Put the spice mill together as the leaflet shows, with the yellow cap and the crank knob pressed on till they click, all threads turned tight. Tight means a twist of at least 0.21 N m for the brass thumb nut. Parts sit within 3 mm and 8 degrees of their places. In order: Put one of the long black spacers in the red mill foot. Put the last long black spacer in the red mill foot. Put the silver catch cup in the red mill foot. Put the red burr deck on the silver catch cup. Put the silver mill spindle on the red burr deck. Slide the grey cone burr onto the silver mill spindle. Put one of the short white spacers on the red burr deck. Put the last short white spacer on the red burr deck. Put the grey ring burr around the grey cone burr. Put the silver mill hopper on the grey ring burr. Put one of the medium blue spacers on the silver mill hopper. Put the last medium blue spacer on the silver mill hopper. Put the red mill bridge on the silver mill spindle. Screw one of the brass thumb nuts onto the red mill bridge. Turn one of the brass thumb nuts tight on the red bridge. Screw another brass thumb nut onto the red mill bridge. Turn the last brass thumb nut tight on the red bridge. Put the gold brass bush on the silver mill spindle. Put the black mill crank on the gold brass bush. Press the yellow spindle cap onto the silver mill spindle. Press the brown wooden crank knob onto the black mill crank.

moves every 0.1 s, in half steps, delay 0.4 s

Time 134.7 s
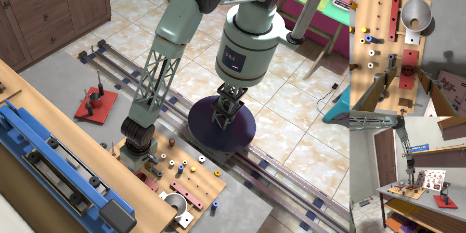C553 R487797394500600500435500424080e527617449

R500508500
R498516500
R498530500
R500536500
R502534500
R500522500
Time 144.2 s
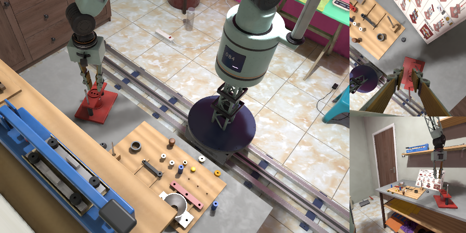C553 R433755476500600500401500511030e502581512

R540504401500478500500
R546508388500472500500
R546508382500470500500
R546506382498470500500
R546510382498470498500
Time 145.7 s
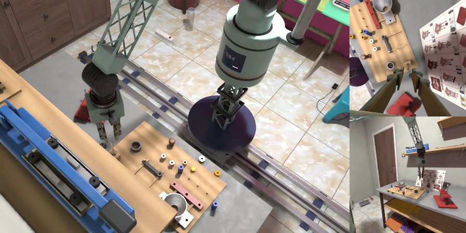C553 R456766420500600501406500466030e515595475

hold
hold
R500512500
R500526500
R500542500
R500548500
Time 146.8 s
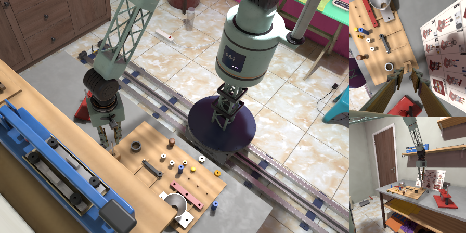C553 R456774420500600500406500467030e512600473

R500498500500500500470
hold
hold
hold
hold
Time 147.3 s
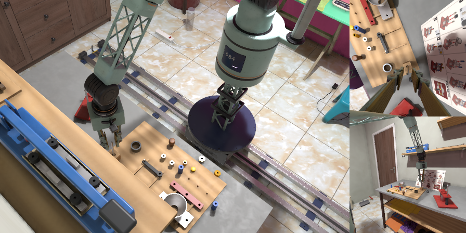C553 R456778420500600500406500467030e511603472

hold
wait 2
R500488500
R500472500
R500444502
R500426506
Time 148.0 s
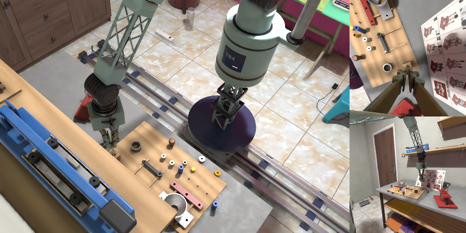C553 R456778420500600500406500467007e511603472

R491414524
R482418547500502498500
R469438577
R460460599500504498500
R454474610502504498500
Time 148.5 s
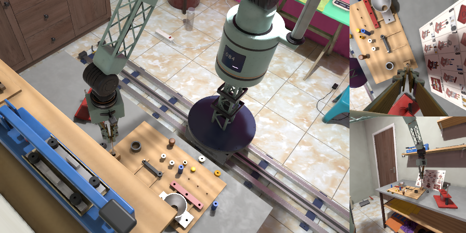C553 R455765421499600500406499466007e514596475

R454474612
R456474612504502498500
R456476612504504500500
R456478612504504500500
R456476610504504500500
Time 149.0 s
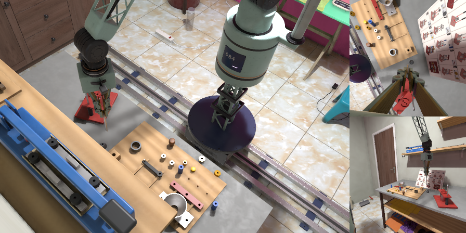C553 R446752444500600498405499469007e512583492

R456476612
R456478610504504500500
R460492599
R467508583
R478532553
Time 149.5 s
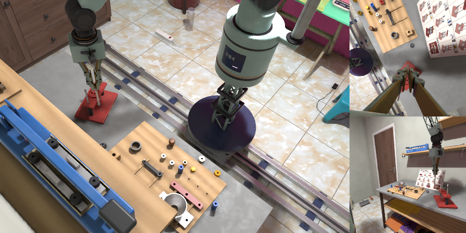C553 R434745474500600499404500472007e507576511

R487544526
R494540508
R500526502
R502512500
R500506498
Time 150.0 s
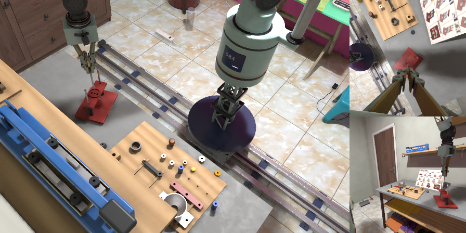C553 R425747495501600499404501473007e501576525

hold
R500500500
hold
hold
R500502500
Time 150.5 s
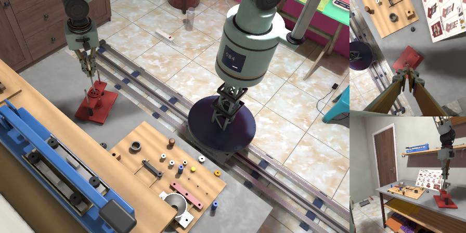C553 R425753495500600500404500473007e498580523

R500506502
R500510502
R500512502
R500512500
R500512500
R500512500
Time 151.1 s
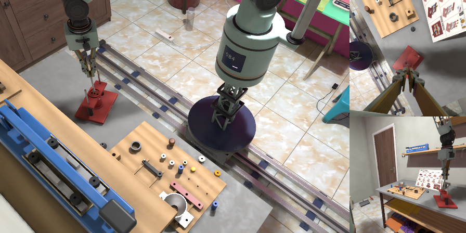C553 R425754495500600500404500473007e498580523

R500510500
R500508500
R500504500
hold
hold
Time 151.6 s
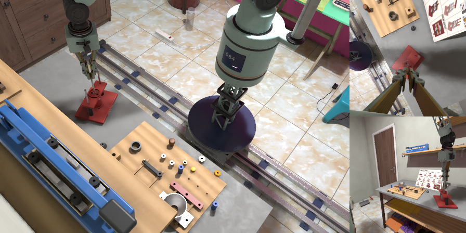C553 R425757496500600500404500473007e496582523

R500500500
R500502500500502500515
hold
hold
hold
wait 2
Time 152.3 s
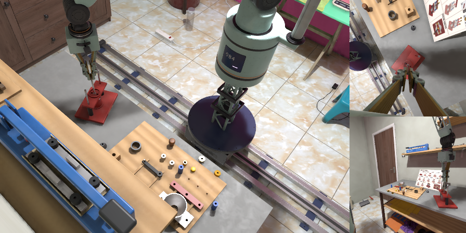C553 R425758496500600500404500474007e495583523

R500488500
R500472498
R502450494
R505442484500498500534
R509462462500494500500
R514492438500490500500
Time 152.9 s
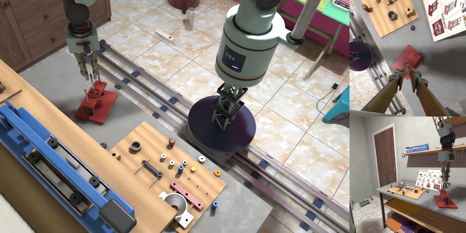C553 R425757496500600500403500474022e496582523

R521532415500486498500
R525556405500484498500
R525570403500484500500
R523576405498484500500
R523578407498484502500
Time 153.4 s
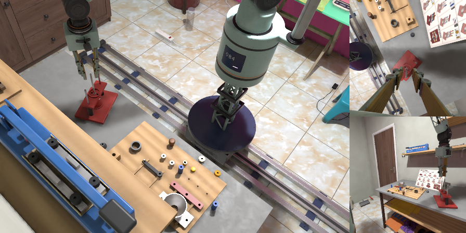C553 R427748486499600500405499469042e502577520

R523584411498484502500
R523586411496484502500
R523586413496484502500
R521586417496486502500
R519584427496488502500
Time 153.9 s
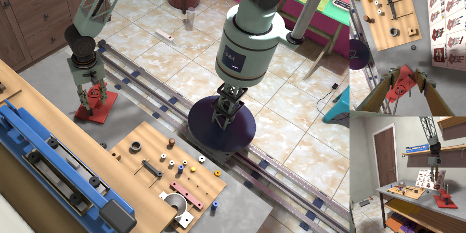C553 R434768460501600502411501455056e499591501

R512576448496492502500
R507564470496496502500
R502542488
R500526496
R500512500
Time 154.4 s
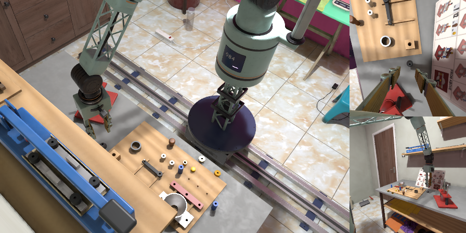C553 R440790439501600502417502444056e497610482

R500506500
hold
hold
hold
R500510502
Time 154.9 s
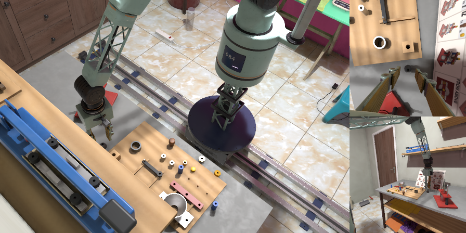C553 R441799436500600501418500443056e495618478

R498520502
R498534500
R500542498
R500536498
R500524500
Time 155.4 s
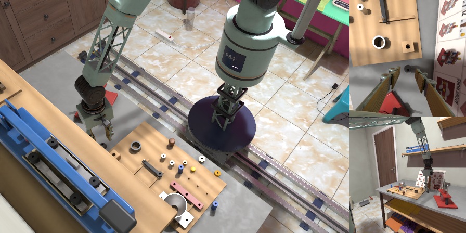C553 R441800437500600500418500443056e495619478

R500512502
hold
R500500500
R500498500500500500467
hold
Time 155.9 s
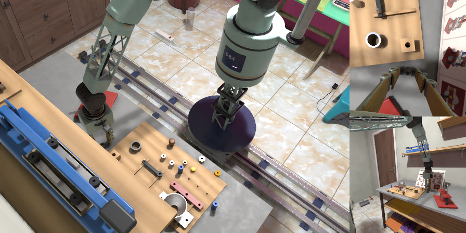C553 R440808437500600500418500443056e493626476

hold
hold
hold
hold
hold
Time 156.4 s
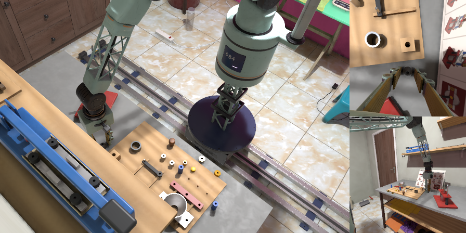C553 R440809437500600500418500443043e493626476

hold
R500486500
R500470502
R498444512500502500500
R493424524500504500500
R488406546500514498500
R486400564502522498500
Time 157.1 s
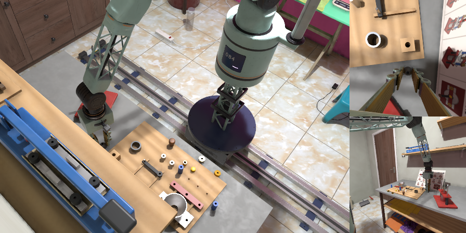C553 R440807437500600500418500443032e493625477

R481402577502526496500
R479404581502528496500
R477406581502528496500
R479408581504526498500
R479408585504526498500
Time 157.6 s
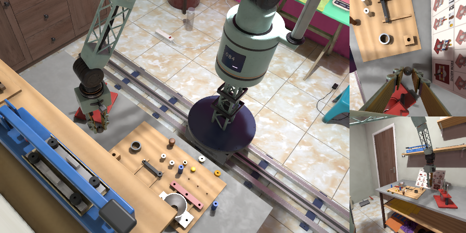C553 R437782450499600499410498456032e497603490

R479410587504528498500
R477412589502530496500
R477418591502532496500
R477432589504530498500
R479450577504526498500
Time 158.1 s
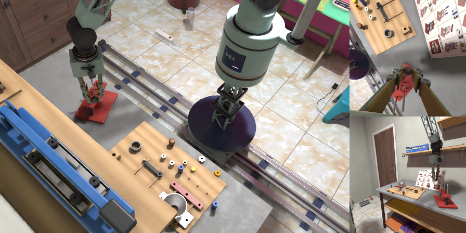C553 R432760470499600499403499477032e500587505

R486486558504518498500
R489516540
R493530520502504500500
R498522508
R500512502502500502500
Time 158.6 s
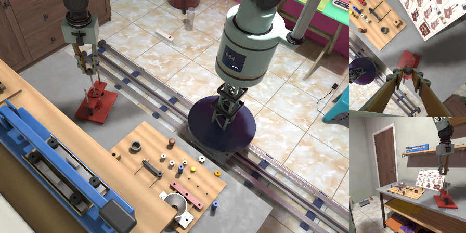C553 R426742491500600499400500503032e504574523

hold
hold
hold
R500500500
hold
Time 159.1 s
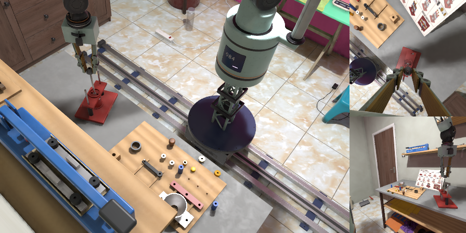C553 R425747495500600500400500506032e500576524

hold
R500504500
R500510500
R500512500
R500512500
R500510500
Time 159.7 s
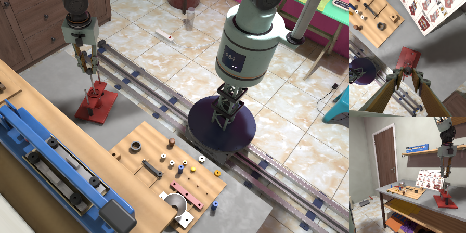C553 R425747495500600500400500506032e500576524

R500510500
R500510500
R500506500
R500502500
hold
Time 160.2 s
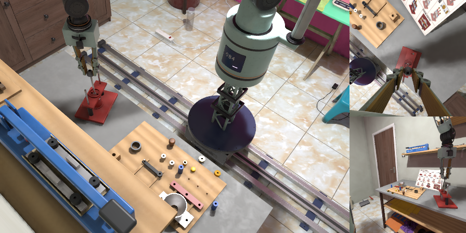C553 R425751495500600500400500506032e499578524

hold
R500510500
R500524500
R500544500
R500558500
R500566500
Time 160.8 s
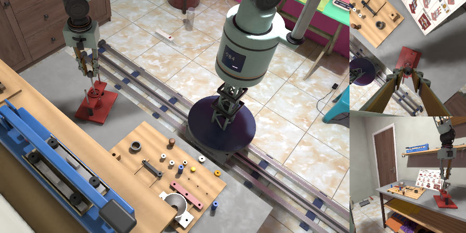C553 R425752495500600500400500506032e498579524

R500568500
R500566500
R500566500
R500558500
R502546500
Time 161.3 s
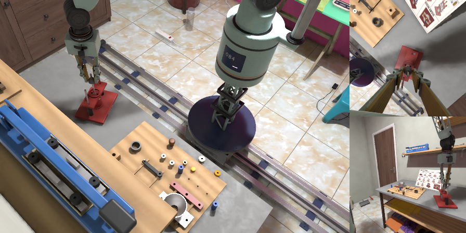C553 R425764495501600501400501506032e493587521

R500530500
R500518502500500502515
R500508500
hold
hold
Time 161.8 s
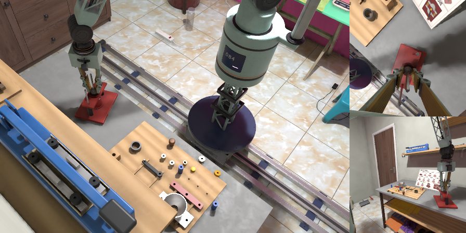C553 R425780495501600500400501506032e486597519

hold
hold
hold
hold
R500488502
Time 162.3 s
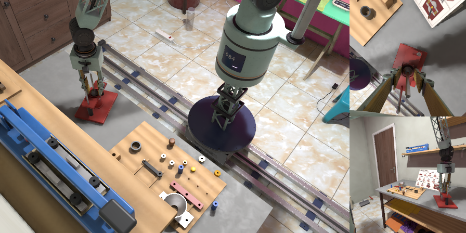C553 R425783495500600500400500506048e485599518

R500472500
R500444500
R500422500
R500402500500500498500
R502394500
R504398496
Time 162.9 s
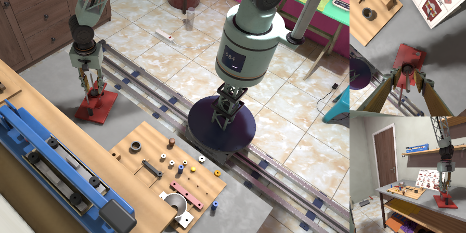C553 R425779495499600500400499506048e486597519

R510410490500498498496
R517440483500496498500
R523472479500496498500
R531494473502496496500
R533498469500496498500
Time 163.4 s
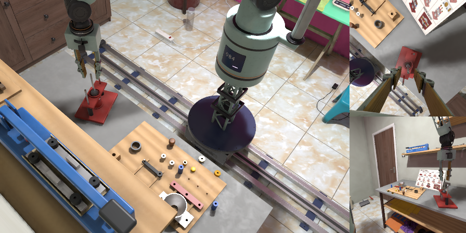C553 R426753495499600500400499506048e497580523

R531502471500496498500
R531506475500496498500
R541518463500494498500
R556526450500492500500
R572538439500490500500
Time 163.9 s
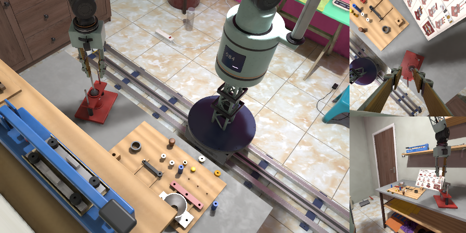C553 R433747488499600500400499502044e505574521

R583544429500488500500
R587546425498486498500
R589546423498486498500
R587546425498486498500
R589548423498486498500
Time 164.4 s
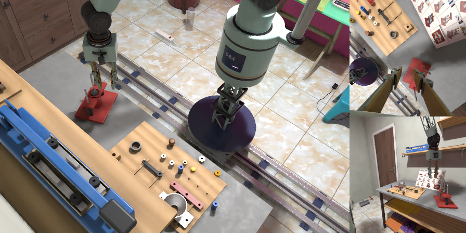C553 R448754476500600501400500495044e509574512

R589548423498486498500
R587548423498486498500
R587546425498486498500
R587546425496486498500
R587546425496486498500
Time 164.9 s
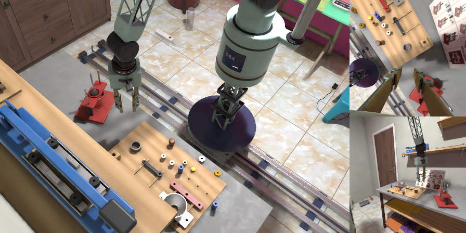C553 R472766456499600501402500482044e516578493

R587548425496486498500
R583550427498486498500
R576552433498488498500
R556554452496492498500
R533554471496496498500
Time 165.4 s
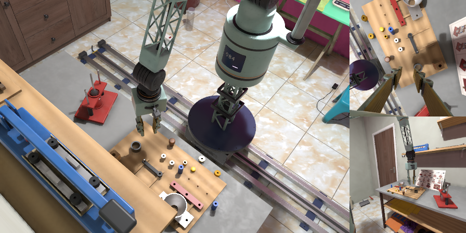C553 R495779436499600501405500469044e527586473

R514540487496498498500
R506526494
R500512500
R498506500
hold
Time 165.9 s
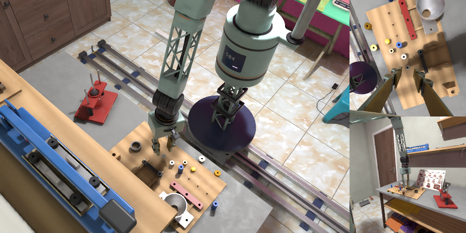C553 R510793423499600501408500462044e535597456

hold
hold
R500508500
R500516500
R500528498
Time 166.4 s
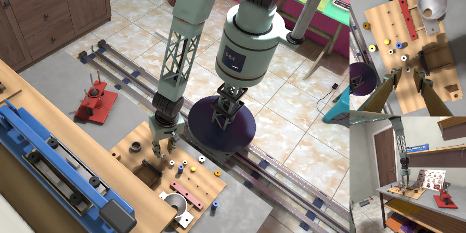C553 R511796422500600500408500461044e533600455

R500534498
R500532500
R500522500
hold
hold
hold
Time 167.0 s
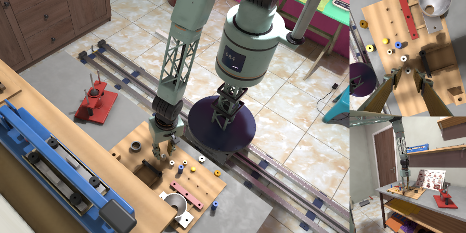C553 R511801422500600500408500461044e532604453

R500500500500500500467
hold
hold
hold
hold
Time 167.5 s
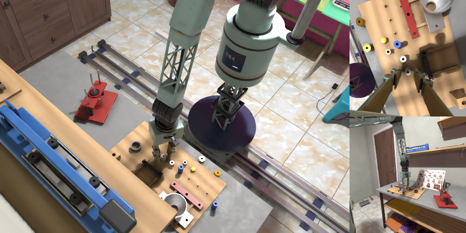C553 R511804422500600500408500461044e531607452

hold
hold
hold
R500488500
R496470502
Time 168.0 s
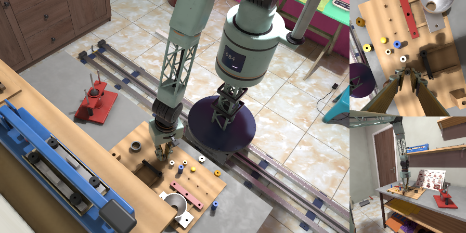C553 R511804422500600500408500461020e531607452

R484446511500502500500
R467430523500506498500
R441428538502512498500
R416434553502518498500
R404444561502520498500
R402446563502522500500
R402446563502522502500
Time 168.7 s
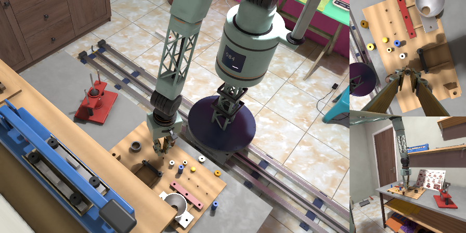C553 R507794424500600499407499463020e532598458

R402446563502522502500
R402448565502520502500
R402448563504520502500
R402448563504522502500
R402446561502522502500
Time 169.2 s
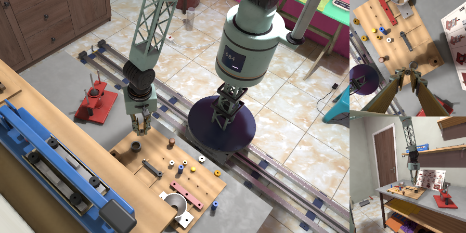C553 R480776441501600499402501483020e518586482

R402446563502522502500
R402446563502522502500
R402448563502520502500
R402450561504520502500
R408456559502520502500
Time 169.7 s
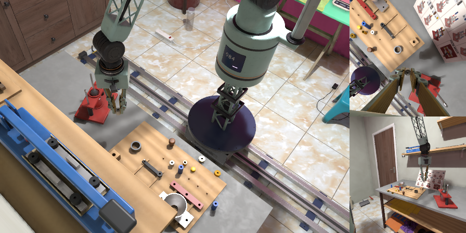C553 R457763456501600499400501500020e511581496

R418468551502518502500
R439498540502512504500
R461526525
R480534511502502504500
R494524504
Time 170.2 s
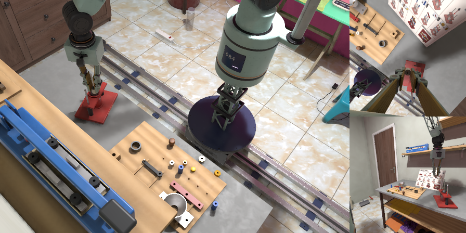C553 R431749473502600499402502520020e503580511

R500514500
R500510498
hold
hold
hold
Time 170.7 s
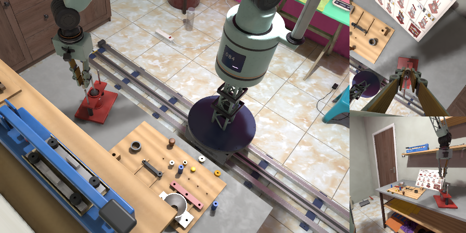C553 R421752479501600500403501526020e497585515

R502502500
R500506500
R500510498
R500512498
R500512500
R500510500
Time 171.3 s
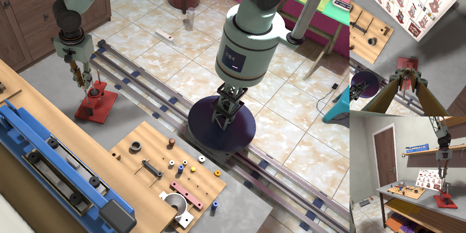C553 R421753479500600500403500526020e497585514

R500510500
R500510500
R500506500
hold
hold
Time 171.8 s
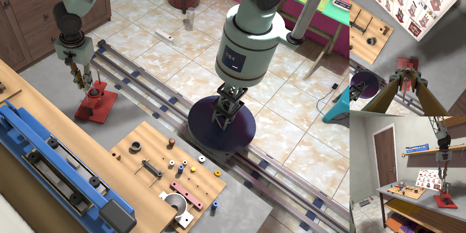C553 R421756479500600500403500526020e496587513

R500510500
R500524500
R500544500
R500558500
R500566500
R502568500
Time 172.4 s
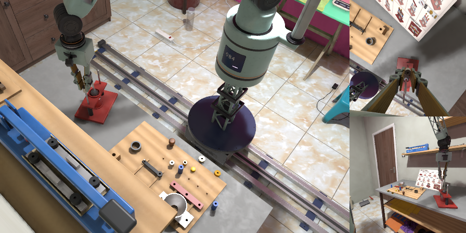C553 R421758479500600500403500526020e495588513

R500558500
R500548500
R500530500
R500518500500500502516
R500508500
